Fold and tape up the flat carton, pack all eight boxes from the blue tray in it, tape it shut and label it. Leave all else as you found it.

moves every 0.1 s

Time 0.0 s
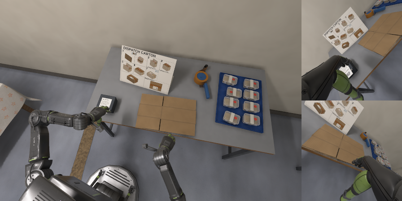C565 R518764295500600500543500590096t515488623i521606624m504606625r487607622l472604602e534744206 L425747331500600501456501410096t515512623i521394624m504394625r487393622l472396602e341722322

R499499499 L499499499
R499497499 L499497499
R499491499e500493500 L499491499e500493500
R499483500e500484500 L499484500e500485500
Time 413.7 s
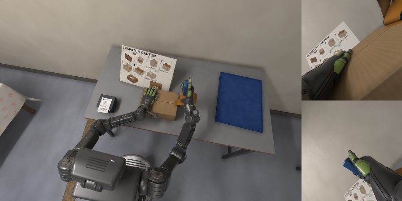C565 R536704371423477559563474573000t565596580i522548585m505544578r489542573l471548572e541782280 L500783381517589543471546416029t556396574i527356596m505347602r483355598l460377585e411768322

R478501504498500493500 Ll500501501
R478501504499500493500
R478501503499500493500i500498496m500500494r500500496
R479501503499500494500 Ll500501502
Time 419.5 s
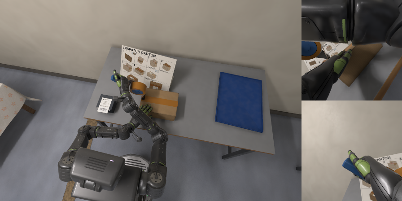C565 R437722389426534558539451578000t565596579i522545583m505542577r489541572l471547571e512766307 L486783344528588538448547429030t556396574i527356596m504346602r482355597l460377585e387777316

R480504496500500499500e489499502 Lm500504505
R480505497500500499500e494494504 Li500505506m500505505
R482505499500501498500i500498496e497490506 Lm499506506l500501501
R484504500500500496500i500498496r500500496l500499498e500485508 Lm499505505l500501500
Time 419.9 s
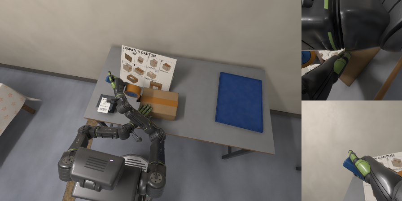C565 R429725388427536558538451578000t564597578i522545582m505542576r489540571l471547571e509764308 L486783344528588538448547429030t556396574i527356596m504346602r482355597l460377585e387777316

R485507501499500494500e501483509 Li500506506m499505505l500499499
R488510501499500493500e504484508 Lm500506506l500500499
R491514501499500493500i500498496r500500496e505489505 Li500506506l500500501
R496512501499500495500e503494503
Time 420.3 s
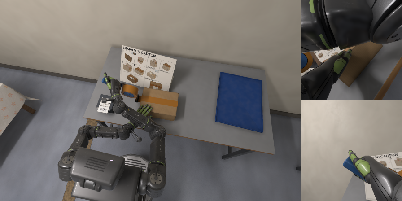C565 R423731389430541558535449578000t564597578i522544581m505542576r489540571l471546570e509759311 L486783344528588538448547429030t556396574i527356596m504346602r482355597l460377585e387777316

R499505499499500496500e501496502
R500499499r500500496e501496501
Re500495502 Li500506507l500500499
R500498499499500497500m500500495 Ll500499499
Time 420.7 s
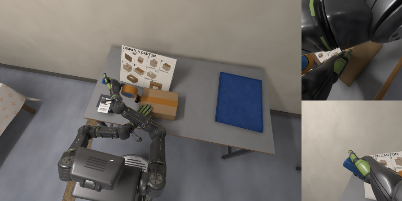C565 R422732390430542558534448579000t564597578i522544581m505542576r489540570l471546570e509759311 L486783344528588538448547429030t556396574i527356597m504347602r482355597l460377585e387777316

Ll500501500
Li500506506l500501501
R503501498499500497500m500500494r500500495 Li500505506
R508506496499500496500 Li500506506
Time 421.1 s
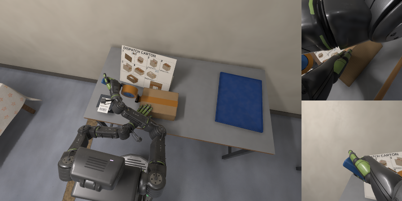C565 R423733389431544558533448579000t564597578i522544581m505541575r489539570l471546570e509759311 L486783344528588538448547429030t556396574i527356597m504347602r482355597l460377585e387777316

R512510495499500495500 Li500505506
R513509496 Li500507507
R511509497499500497500 Li500506506
R509512498i500498496l500500498e510505496 Li500507507m499506507
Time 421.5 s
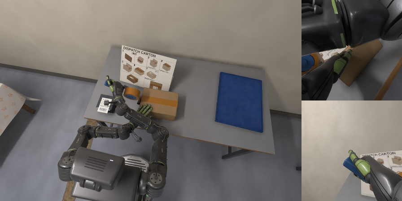C565 R427737388431545557532448579000t563598577i522544581m505541575r489539571l471545570e514762309 L486783344528588538448547429030t556396574i527356597m505347602r482355597l460377585e387777316

R507510499e508503497 Li500506505
R506505499l500500498e506498500 Li500506506
Rl500500498e505495502
Li500507507m499506506
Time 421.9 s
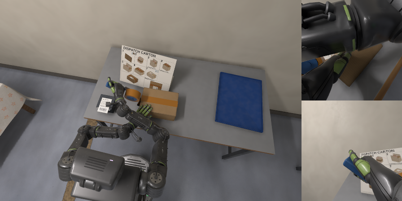C565 R427740388431544557533448579000t563598577i522543580m505541575r489539571l471545570e515765307 L486783344528588538448547429030t556396574i527356596m504346602r483355597l460377585e387777316

Rl500500498 Li500506507
R507495499499501497500e507494502
R513489498500501501500e510497500
R518484497501500504500i500499496e513500498
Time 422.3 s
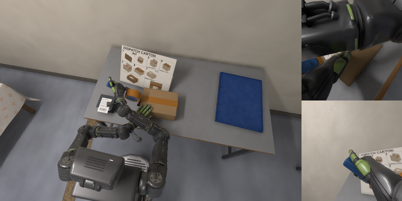C565 R429738387429540558535449579000t563598577i522543580m505541575r489539571l471545570e516765307 L486783344528588538448547429030t556396574i527356597m504347602r483355597l460377585e387777316

R520482497501500505500e513500497 Li499506506
R516486498500501503500l500500498e510498499 Lr499504505
R510493499e508495501
Re507494503 Li500506506
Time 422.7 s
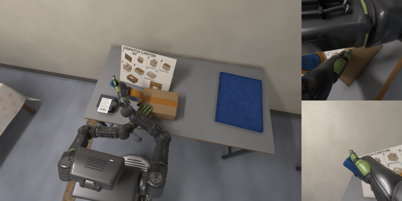C565 R434733386425531558540452578000t563598577i522543580m505541575r489539571l471544570e518768305 L486783344528588538448547429030t556396574i527356597m504347602r482355598l460377585e387777316

Re506493503 Lm499506507r499503504
Re506493503
Re506493503 Lm499507507
Re506493503 Lm499506506r500504504
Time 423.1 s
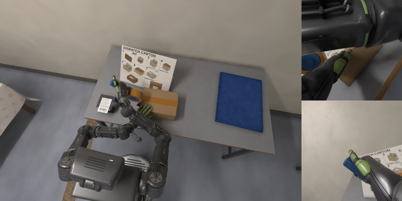C565 R434733386425531558540452578000t563598577i522543580m505541575r489539571l471544570e518768305 L486783344528588538448547429030t556396574i527357597m504347602r482355598l460377585e387777316

R496492502500501497500e496491506 L500506499i500506507
R480481505500501500500e479488511 L500504498m499506506
R475466503501500504500l500500498e473484514 L498496498r500503503
R486454500501500507500e486476515 L496484499m500506506r500504503
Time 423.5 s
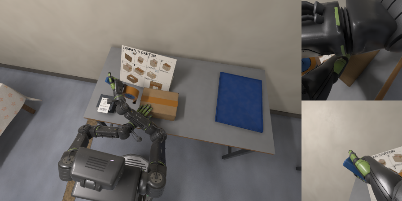C565 R427723388423524559544454577000t564597578i522543580m505541575r489539570l471544568e510765308 L486781344527589537447545428027t556396574i527359600m504349605r482357600l460377585e388777317

R504448498502501509500e502473514 L488478500i500505505
R517448495502501511500e509478510 L474480501i500499499m500499499r500498498
R522456494502500510500e510487505 L461485503i500495495m501495495
R522466494502500509500e510493502 L454488505499500500500i500495494m501495495r500497497
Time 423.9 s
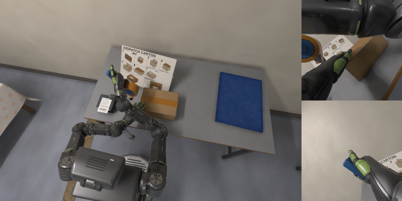C565 R433703387420509560552459575000t564597578i522543580m505541575r489539570l471544568e511757312 L473774345526590535447544427027t556396574i527359600m504349604r482356599l460377585e379773318

R520476495501500508500e509497500 L451491506i500497496
R520482495501500506500e509501498 L449492507498500501500m500498498r500499499
R520485495501500506500e509503497 L447491507m500499499
R520487495501500506500e509504497 L447491507499500501500
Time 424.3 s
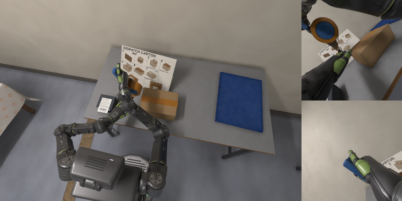C565 R442695385420498560557465574000t564597578i522543580m505541575r489539570l471544568e514758311 L450771349525591534447542427030t556396574i527357597m504347602r482355597l460377585e355765312

R520486495501500506500e508503498 L447492507499500501500
R520485495501500507500e511499499 L448492507498500501500
R520485495501500507500e517495499 L448491507
R521485495502500507500e517494499 L447491508499500501500
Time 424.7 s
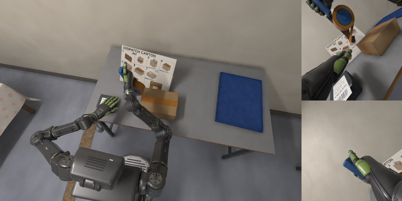C565 R450689384421487560561470573000t564597578i522543580m505541575r489539570l471544568e519758310 L427768352524592532446540426030t556396574i527357597m504347602r482355598l460377585e332750298

R516489495501500505500e511497499 L459493506
R508494497e505499500 L481495502
Re502498501
Re501498501
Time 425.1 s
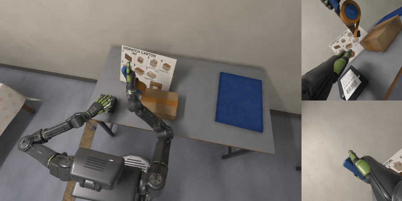C565 R453687383422483560562472573000t564597578i522543580m505541575r489539570l471544568e521758309 L419766354524592531446539426030t556396574i527357597m504347602r482355598l460377585e324741289

Re501499500
Re502498500
R500498498e502497501
Re502498501
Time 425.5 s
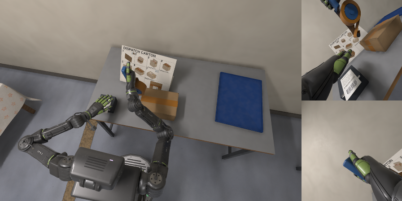C565 R453687383422483560562472573000t564597578i522543580m505541575r489539570l471544568e521758309 L419766354524592532446539426030t556396574i527357597m504347602r482355598l460377585e324741289

Re502498501
Re502497501
R501496498e502496500 L501497499
R501490498e502490500 L501491499e500492500
